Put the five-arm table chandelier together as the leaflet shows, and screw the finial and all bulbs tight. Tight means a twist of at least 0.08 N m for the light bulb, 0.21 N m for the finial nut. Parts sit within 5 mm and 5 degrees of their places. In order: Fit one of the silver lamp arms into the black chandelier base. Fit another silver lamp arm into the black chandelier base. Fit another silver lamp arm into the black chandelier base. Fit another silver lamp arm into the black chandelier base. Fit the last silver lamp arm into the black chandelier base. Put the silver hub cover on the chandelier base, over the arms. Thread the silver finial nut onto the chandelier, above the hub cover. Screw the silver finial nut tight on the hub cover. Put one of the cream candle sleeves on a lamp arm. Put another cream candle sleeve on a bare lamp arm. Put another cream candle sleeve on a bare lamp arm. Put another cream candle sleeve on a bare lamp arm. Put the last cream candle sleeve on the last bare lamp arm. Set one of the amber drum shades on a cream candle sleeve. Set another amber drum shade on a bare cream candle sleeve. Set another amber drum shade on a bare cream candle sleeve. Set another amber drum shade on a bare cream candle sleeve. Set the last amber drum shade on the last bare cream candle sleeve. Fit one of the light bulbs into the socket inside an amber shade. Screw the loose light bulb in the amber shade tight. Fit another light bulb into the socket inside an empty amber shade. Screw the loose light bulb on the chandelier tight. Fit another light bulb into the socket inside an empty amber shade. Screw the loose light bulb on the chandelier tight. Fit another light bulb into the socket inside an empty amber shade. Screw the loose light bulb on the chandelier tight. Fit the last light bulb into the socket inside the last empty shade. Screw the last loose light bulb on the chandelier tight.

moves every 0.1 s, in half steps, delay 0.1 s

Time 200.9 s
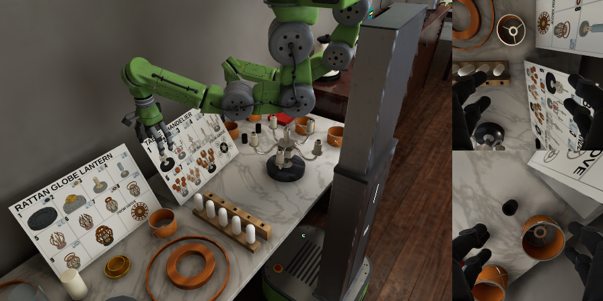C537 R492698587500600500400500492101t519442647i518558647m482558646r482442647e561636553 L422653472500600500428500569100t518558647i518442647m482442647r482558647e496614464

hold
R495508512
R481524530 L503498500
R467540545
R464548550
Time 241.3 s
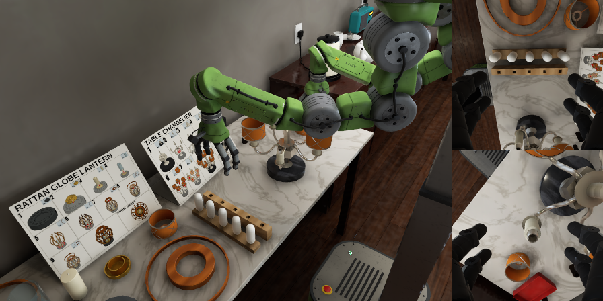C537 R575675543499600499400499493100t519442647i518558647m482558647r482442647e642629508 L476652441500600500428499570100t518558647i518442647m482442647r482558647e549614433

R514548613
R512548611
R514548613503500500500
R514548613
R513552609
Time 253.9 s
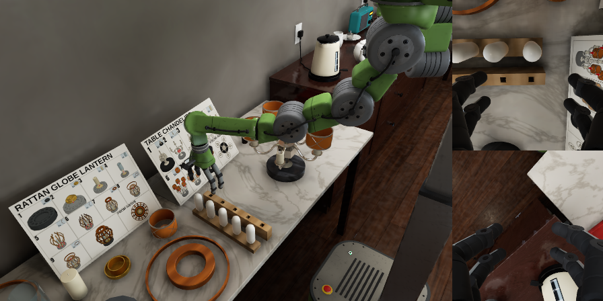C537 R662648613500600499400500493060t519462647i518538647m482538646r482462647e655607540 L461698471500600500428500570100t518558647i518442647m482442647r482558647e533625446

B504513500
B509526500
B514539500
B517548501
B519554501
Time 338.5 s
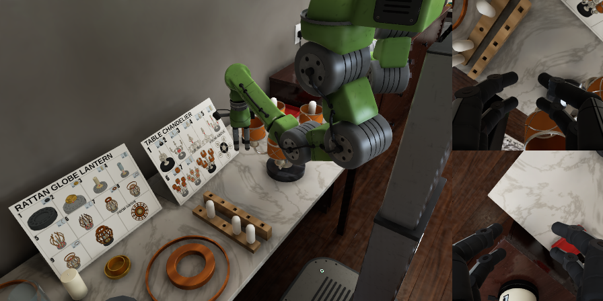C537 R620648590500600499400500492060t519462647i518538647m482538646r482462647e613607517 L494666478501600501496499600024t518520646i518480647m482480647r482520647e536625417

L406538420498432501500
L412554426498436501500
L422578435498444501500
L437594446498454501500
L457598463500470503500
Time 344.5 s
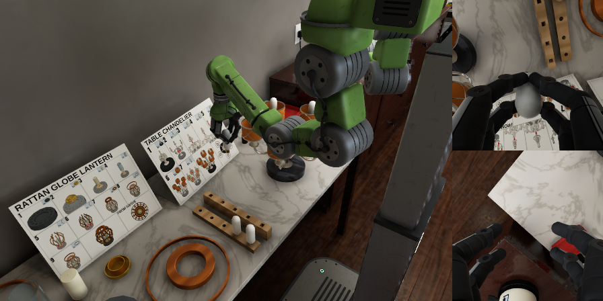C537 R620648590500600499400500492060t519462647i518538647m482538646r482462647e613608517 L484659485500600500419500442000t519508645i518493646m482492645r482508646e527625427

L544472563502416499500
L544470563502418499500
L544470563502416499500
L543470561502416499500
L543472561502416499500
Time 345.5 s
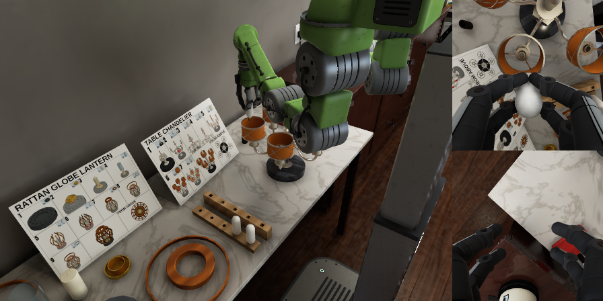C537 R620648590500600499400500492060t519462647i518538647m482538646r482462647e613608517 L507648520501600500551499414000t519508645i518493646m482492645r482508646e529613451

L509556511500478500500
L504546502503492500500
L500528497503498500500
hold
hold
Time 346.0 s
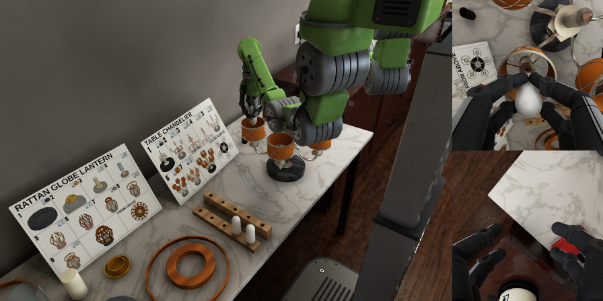C537 R620648590500600499400500492060t519462647i518538647m482538646r482462647e613608517 L510660524502600500566499425000t519508645i518493646m482492645r482508646e529624454

hold
hold
L499506498499500498500
L497512500497500497500
L499518498
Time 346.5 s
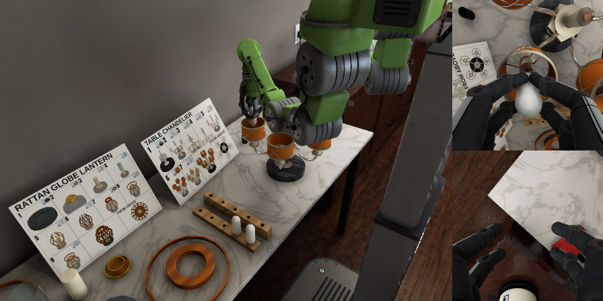C537 R620648590500600499400500492060t519462647i518538647m482538646r482462647e613608517 L509662524503600500566498425000t519508645i518493646m482492645r482508646e529624454

L502522499e498506501
L502526496e502508499
L502524496
L502514496
L500502497
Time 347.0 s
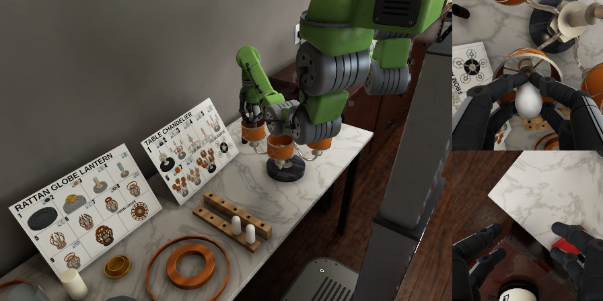C537 R620648590500600499400500492060t519462647i518538647m482538646r482462647e613608517 L509668524503600499566497425000t519508645i518493646m482492645r482508646e529627454

hold
hold
L502500496500548500500
L502500496501596502500
L503500497503616500500
L503500497503618500500
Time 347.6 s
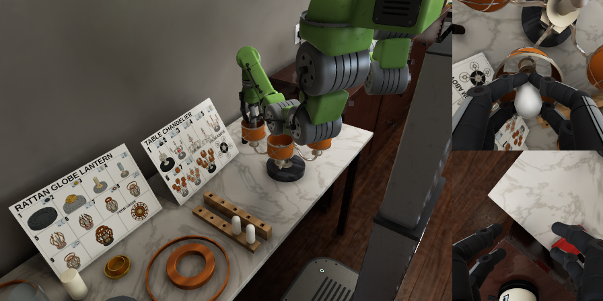C537 R620648590500600499400500492060t519462647i518538647m482538646r482462647e613608517 L509668524502600498537498407000t519508645i518493646m482492645r482508646e529626453

L502500496503616500500
L502500496502616499500
L502500496500616500500
L502500496503616500500
L500500494503618500500
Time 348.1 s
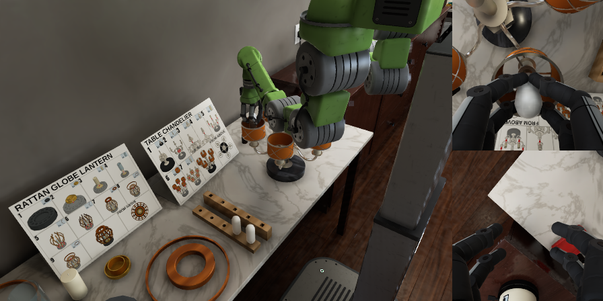C537 R620648590500600499400500492060t519462647i518538647m482538646r482462647e613608517 L510668524501600499435499424000t519508645i518493645m482492645r482508646e530622452

L500500494503616500500
L502500496503616500500
L499500496503616500500
L499500496503616500500
L499500496503618500500
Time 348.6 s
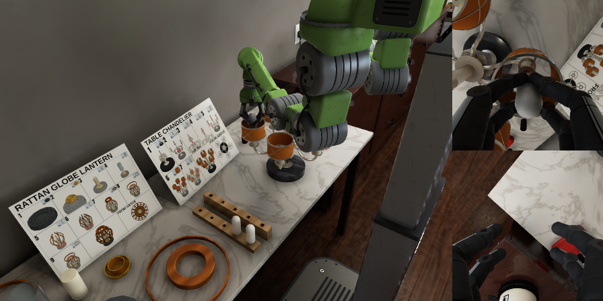C537 R620648590500600499400500492060t519462647i518538647m482538646r482462647e613608517 L510668524500600501402500521000t519508645i518493645m482492645r482508646e531619450

L500500497501616502500
L500500497501616502500
L500500497503618500500
L499500496503616500500
L500500497503616500500
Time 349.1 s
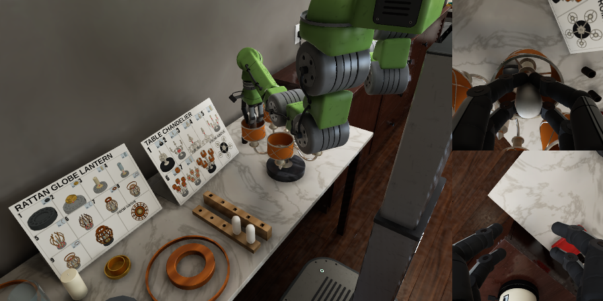C537 R620648590500600499400500492060t519462647i518538647m482538646r482462647e613608517 L509668524502600502474499596000t519508645i518493645m482492645r482508646e531615449

L499500498503618500500
L499498498503618500500
L500498497503616500500
L502498499503616500500
L500500500503616500500
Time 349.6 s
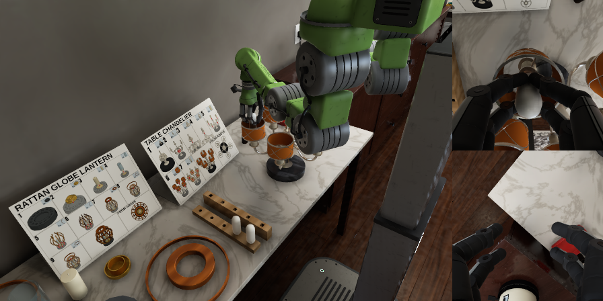C537 R620648590500600499400500492060t519462647i518538647m482538646r482462647e613608517 L509668524503600501573497568000t519508645i518493645m482492645r482508646e530611449

L502500499503616500500
L500498497503610500500i500511495r500488495
L500500497503570500500t499498499i500506497m500505498r500493497e498496504
Lt499505500i500497499m500497500r500502499
Lt500509502i500490501m500491502r500508501
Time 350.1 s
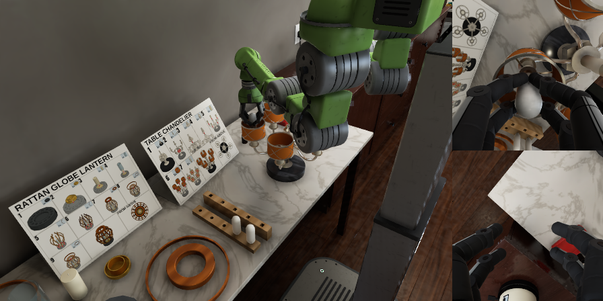C537 R620648590500600499400500492060t519462647i518538647m482538646r482462647e613608517 L509668524504600500598496481000t519508645i518493646m482492645r482509646e530607450

L502498496t500509502i500490502m500490502r500509501
L502498496500500500500t500506501i500490501m500491501r500509501
L500498497t500502500i500496500m500496500r500504500
Li500499500m500499500r500501500
Lt500499500i500501500m500501500r500499500
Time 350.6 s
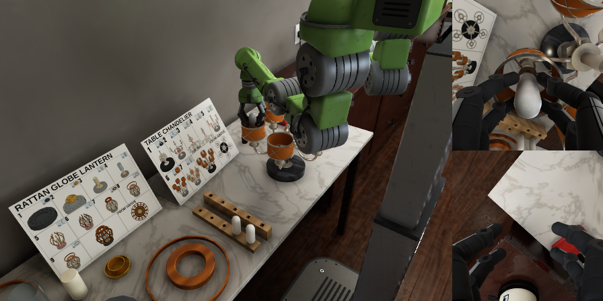C537 R620648590500600499400500492060t519462647i518538647m482538646r482462647e613608517 L509668524504600500598496480021t519518647i518481646m482481647r482518646e530607450

hold
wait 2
L500498497498454501500
L499498496498408501500
L500498494498392501500
L500498494497392500500
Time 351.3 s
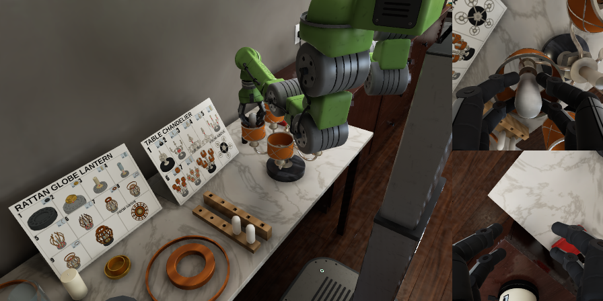C537 R620648590500600499400500492060t519462647i518538647m482538646r482462647e613608517 L509668524503600500599497513019t519517647i518482646m482482647r482518646e530609450

L500496497497390500500
L500496497497390500500
L502498496496390501500
L502498496496390501500
L500498497498390501500
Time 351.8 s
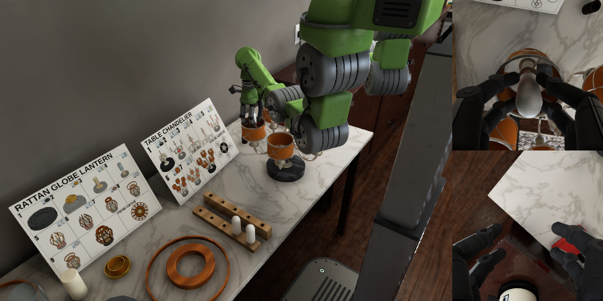C537 R620648590500600499400500492060t519462647i518538647m482538646r482462647e613608517 L509668524503600500541499591019t519517647i518482646m482482647r482518646e530614450

L500498497498390501500
L500498497497390500500
L502498499497390500500
L500498497497390500500
L502500496497390500500
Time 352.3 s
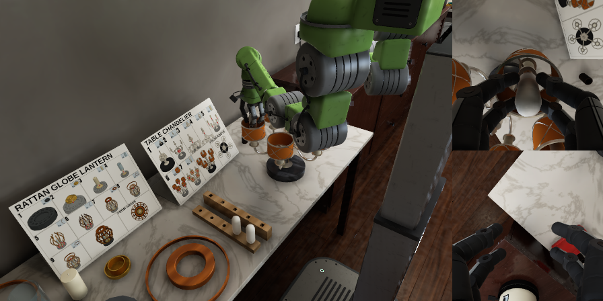C537 R620648590500600499400500492060t519462647i518538647m482538646r482462647e613608517 L509668524502600500444501583019t519517647i518482646m482482647r482518646e530618451

L500498497497390500500
L500498497498392501500
L500498497498392501500
L500500497497390500500
L500498497499390498500e498506504
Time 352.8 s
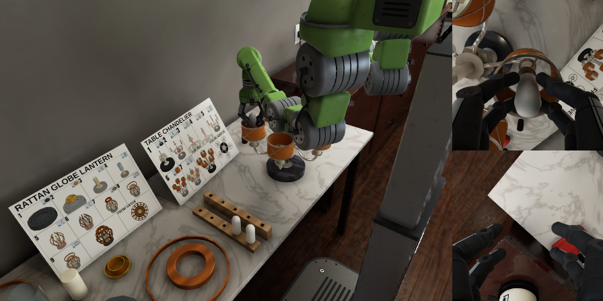C537 R620648590500600499400500492060t519462647i518538647m482538646r482462647e613608517 L509668524502600500400502495019t519517647i518482646m482482647r482518646e530623452

L499500496497390500500
L500498497497390500500
L500498497498390501500
L500498497498392501500
L500498497499392498500
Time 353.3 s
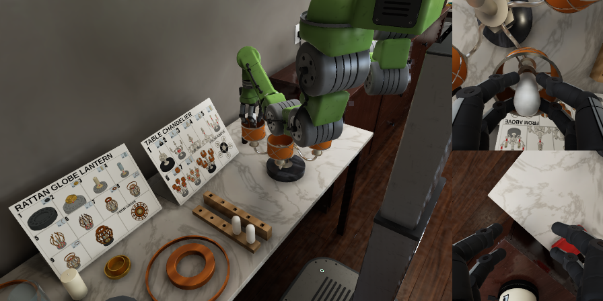C537 R620648590500600499400500492060t519462647i518538647m482538646r482462647e613608517 L509668524502600500452501412019t519517647i518482646m482482647r482518646e530626453

L502500496499390498500
L499498496498390501500t500497500i500502500m500503500r500498500
L500498497497390500500t500495500i500505500m500505500r500495500
L500498497499398498500t500495500m500505500
L502500496500436500500t500495500i500505500m500505500r500495500
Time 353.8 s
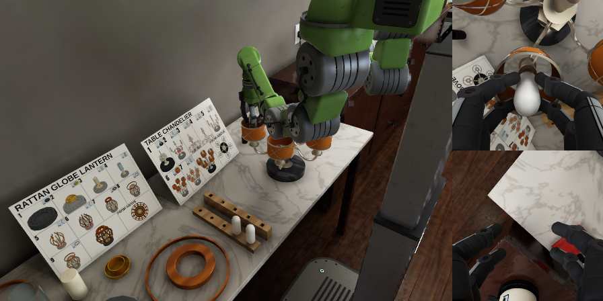C537 R620648590500600499400500492060t519462647i518538647m482538646r482462647e613608517 L509668524502600500550499413014t519515647i518484646m482485647r482516646e529630454

L500498497500476500500t500495500i500505500m500505500r500495500
Lt500501500i500505500m500505500r500495500
Li500505500m500506500r500499500
L500498494500510500500i500500499m500506500r500501500
L502500496501546502500t500496499i500504498m500504498r500496498
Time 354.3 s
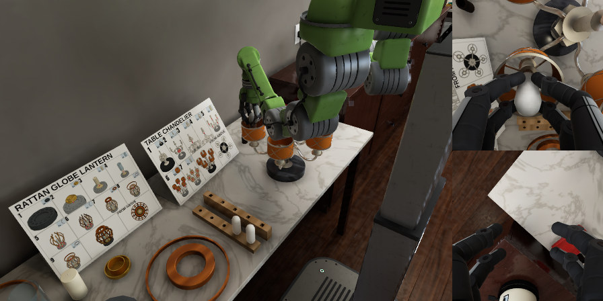C537 R620648590500600499400500492060t519462647i518538647m482538646r482462647e613608517 L509668524503600500573498432006t519512647i518490647m482490647r482511647e529631454

L502500496503586500500t500492497i500508496m500508495r500489496
L502500496503606500500t500490496i500513494m500512493r500485494
L500498497503610500500t499491496i500514494m500513494r500485494
L500498497503610500500r500487494
L500498497503610500500t499493497m500511495
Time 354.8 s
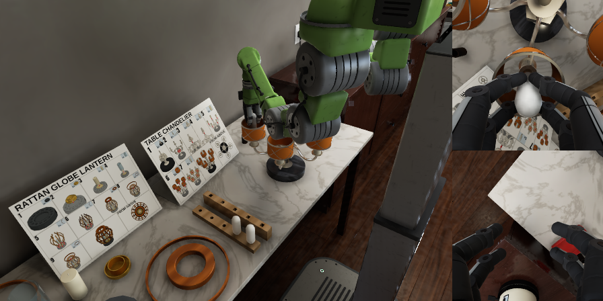C537 R620648590500600499400500492060t519462647i518538647m482538646r482462647e613608517 L509668524502600500508500400001t519508645i518491646m482493646r482509646e529629453

L500498497503610500500
L500498497503610500500
L499498496503610500500
L499498496503610500500
L500498497503610500500
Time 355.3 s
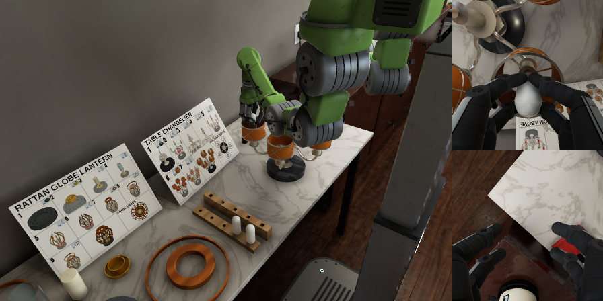C537 R620648590500600499400500492060t519462647i518538647m482538646r482462647e613608517 L509668524502600500419502441001t519508645i518492646m482494646r482509646e530626452

L500496497503610500500
L500498497503610500500
L500498497503610500500
L499498496503610500500
L500498497503610500500
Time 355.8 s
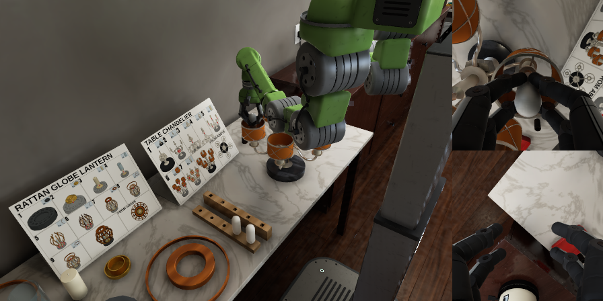C537 R620648590500600499400500492060t519462647i518538647m482538646r482462647e613608517 L509668524503600500408503539001t519508645i518492646m482494646r482509646e530622451

L500498497503610500500
L500496497503610500500
L499498496504610502500
L500498497503610500500
L500498497503610500500
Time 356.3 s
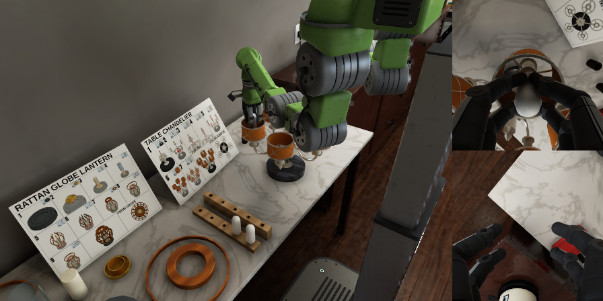C537 R620648590500600499400500492060t519462647i518538647m482538646r482462647e613608517 L509668524502600500485500599000t519508645i518492646m482494646r482509646e530618451

L500498497503610500500
L499498496503610500500
L499498496503610500500
L500498497503610500500
L500498497503610500500
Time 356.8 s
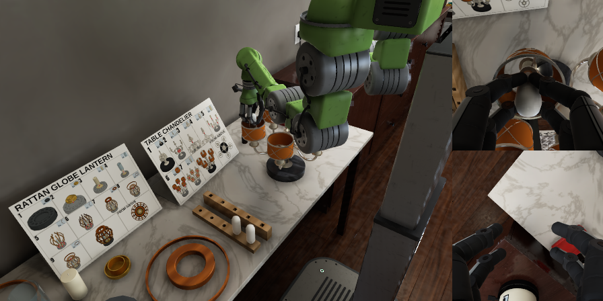C537 R620648590500600499400500492060t519462647i518538647m482538646r482462647e613608517 L509669524502600500577499564000t519508645i518492646m482494646r482509646e530614450

L500498497502610499500
L500498497502602499500i500512495
L500498497502564499500t499497499i500507497m500506497r500492497
Lt499504500i500498499m500496499r500502499e500478497
Lt499509501i500492501m500490501r500508501e500484500
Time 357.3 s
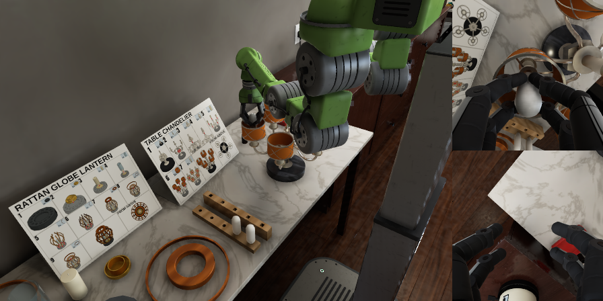C537 R620648590500600499400500492060t519462647i518538647m482538646r482462647e613608517 L509669524502600500598498481001t519508646i518492646m482493646r482509646e530610450

L502498496500500500500t500509501i500491501m500489501r500509500
Lt500507501i500491501m500490501r500508501
Lt500502500i500496500m500496500r500503500
Li500499500
Lt500499500i500501500m500501500
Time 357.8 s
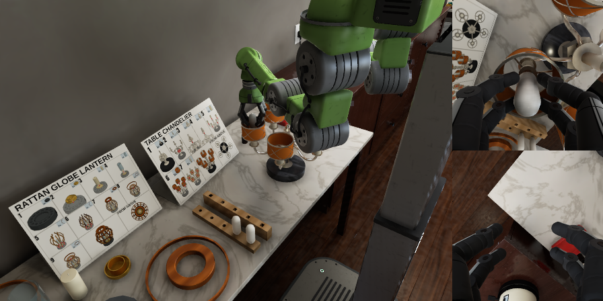C537 R620648590500600499400500492060t519462647i518538647m482538646r482462647e613607517 L509669524502600500598498480020t518518647i518482646m482481646r482518647e530608450

hold
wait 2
L499498496500454500500
L499498496498410501500
L500498497498392501500
L500498497498390501500
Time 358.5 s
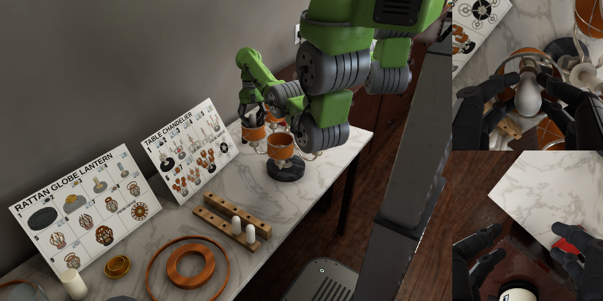C537 R620648590500600499400500492060t519462647i518538647m482538646r482462647e613607517 L509668524502600500598498522019t518518647i518482647m482482646r482518647e530609450

L500498497497390500500
L500498497497390500500
L500498497498390501500
L500500497498390501500
L500500497499390498500
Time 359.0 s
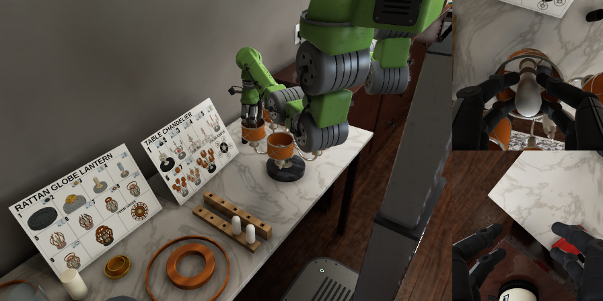C537 R620648590500600499400500492060t519462647i518538647m482538646r482462647e613607517 L509668524502600500532500595019t518518647i518482647m482482646r482518647e530614450

L502498496499390498500
L500498497497390500500
L500498497497390500500e498510507
L500498497497392500500
L502500496497392500500
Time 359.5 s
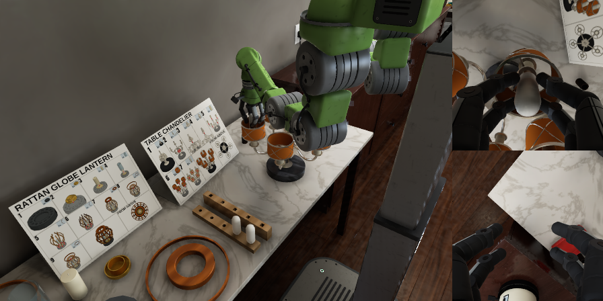C537 R620648590500600499400500492060t519462647i518538647m482538646r482462647e613608517 L509668524502600500436501576019t518518647i518482647m482482646r482518647e530619451

L500498497497390500500
L500498497497390500500
L500500497497390500500
L500500497497390500500
L500498497498390501500
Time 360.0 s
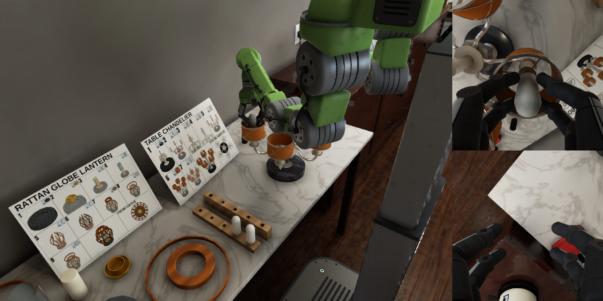C537 R620648590500600499400500492060t519462647i518538647m482538646r482462647e613608517 L509668524503600500401502485019t518518647i518482647m482482646r482518647e530623452

L500498497497390500500
L500498497497390500500
L499498496497392500500
L500498497498392501500
L500498497498390501500
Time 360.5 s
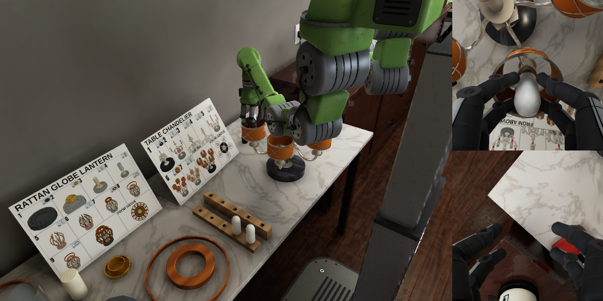C537 R620648590500600499400500492060t519462647i518538647m482538646r482462647e613608517 L509668524502600500461501408019t518518647i518482647m482482646r482518647e529627453

L502498496499390498500
L500500494499390498500t500497500i500503500m500502500r500497500
L499498496497390500500t500495500i500505500m500504500r500495500
L500498497497398500500t500495500i500505500m500504500
L500498497500436500500t500495500i500505500m500504500r500495500
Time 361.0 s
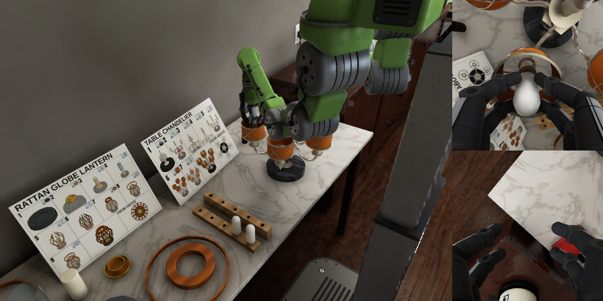C537 R620648590500600499400500492060t519462647i518538647m482538646r482462647e613608517 L509668524502600500558498419012t518514647i518486647m482485646r482515647e529630454

L500500497500476500500t500495500i500505500m500504500r500495500
L500498497t500499500i500505500m500505500r500495500
Lt500501500i500499500m500505500r500499500
L500498497501508502500m500505500
L500500497501546502500m500506499r500500499
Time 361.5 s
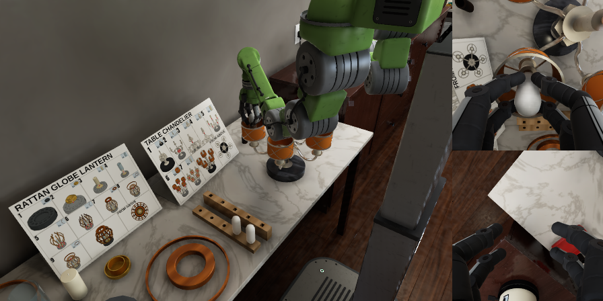C537 R620648590500600499400500492060t519462647i518538647m482538646r482462647e613608517 L509668524502600500572498431007t519512647i518489647m482489647r482511647e529631454

L502498496503588500500t500499499i500501499m500504499r500498499
L500500494502606499500t500495498i500507497m500506497r500492497
L502500496502610499500t500492497i500512496m500510495r500487495
L500498497503610500500t500490496i500514494m500513493r500485493
L500498497503610500500m500512494r500487494
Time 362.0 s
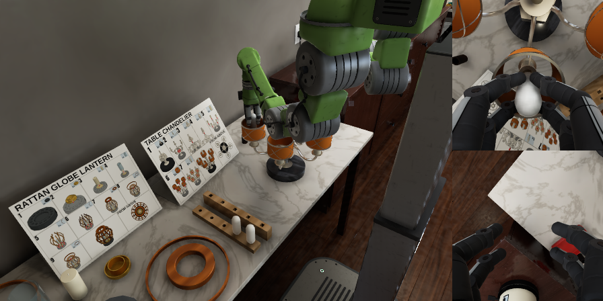C537 R620648590500600499400500492060t519462647i518538647m482538646r482462647e613608517 L509669524502600500497500400002t519509646i518491646m482493646r482509646e529629453

L500498497503610500500i500512495
L500498497503610500500t499493497
L500496497503610500500
L499498496503608500500
L499498496503610500500
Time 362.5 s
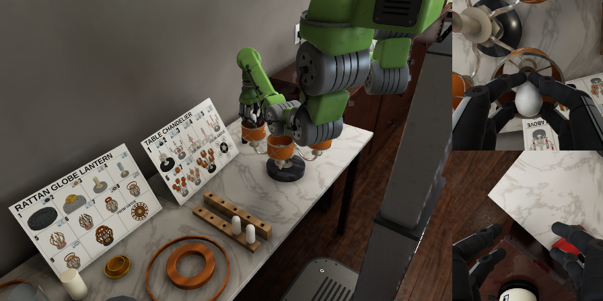C537 R620648590500600499400500492060t519462647i518538647m482538646r482462647e613608517 L510669524502600500413502450001t520508646i518491646m482495645r482508645e530626453

L499498496503610500500
L500496497503610500500
L499496498503610500500
L499498498503610500500
L499498496503610500500
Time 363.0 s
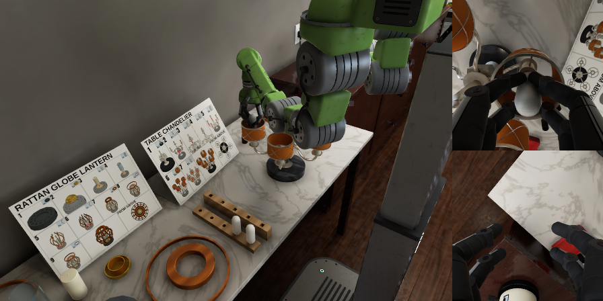C537 R620648590500600499400500492060t519462647i518538647m482538646r482462647e613608517 L510669524502600499412502548001t520508646i518491646m482494645r482507645e530623452

L499496496503610500500
L499496496503610500500
L499496498504610499500
L499498498504610499500
L499498496503608500500
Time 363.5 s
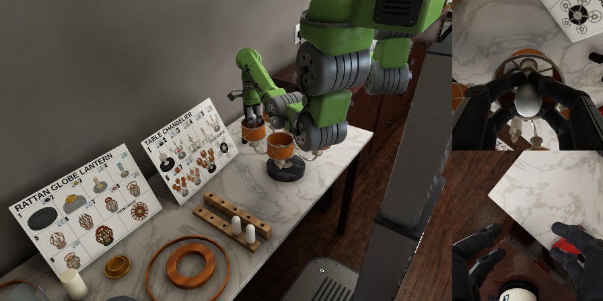C537 R620648590500600499400500492060t519462647i518538647m482538646r482462647e613608517 L510669524503600500496500600001t520508646i518491646m482494645r482507645e530619451

L499496496503608500500
L500496497503610500500
L500498497503610500500
L500498497504610499500
L500498497503610497500
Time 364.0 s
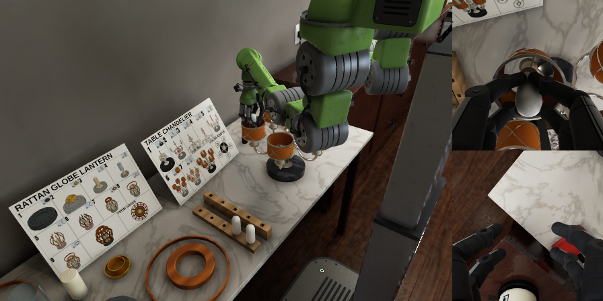C537 R620648590500600499400500492060t519462647i518538647m482538646r482462647e613608517 L509669524502600500583499556001t520508646i518491646m482495645r482508645e530615450

L499498496503610500500
L502498496503602500500m500510496
L502498496500564500500t499497498i500507496m500505497r500494497
L502498496500524500500t499504500i500498499m500495500r500503500
L500498497t499509501i500492501m500489501r500509501
